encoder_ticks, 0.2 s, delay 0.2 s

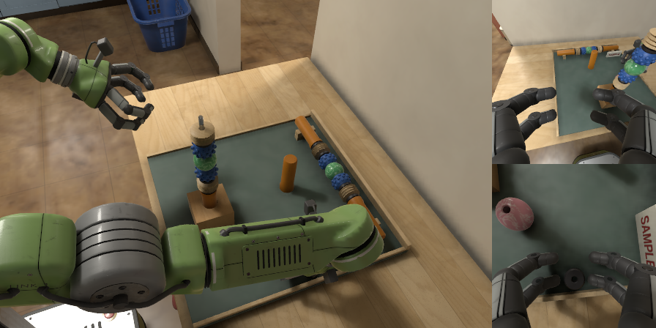R joints 6 38 17 27 50 -98 26, 645 -170 17, 3 33 -94, 100 -9 0, 40, tips 18 -28 131, 18 28 130, -18 28 130, -18 -28 130. L joints 1 -59 48 125 32 -74 98, 431 162 219, 78 -16 -60, -20 -98 0, 49, tips 18 33 131, 18 -32 131, -18 -33 131, -18 33 131. Torso joints 790. Base. Camera 402 -460 731, 23 61 -76, 94 -35 1
2115,2479,2239,2353,2617,927,2349,40,18,-28,131,18,28,130,-18,28,130,-18,-28,130,2062,1382,2589,3476,2410,1211,3158,49,18,33,131,18,-32,131,-18,-33,131,-18,33,131,790,0,0,2048

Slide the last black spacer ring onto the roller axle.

2115,2488,2228,2347,2614,936,2343,34,18,-23,131,18,23,130,-18,24,130,-18,-23,130,2061,1384,2591,3473,2409,1209,3160,48,18,32,131,18,-32,131,-18,-33,131,-18,32,131,790,0,0,2048
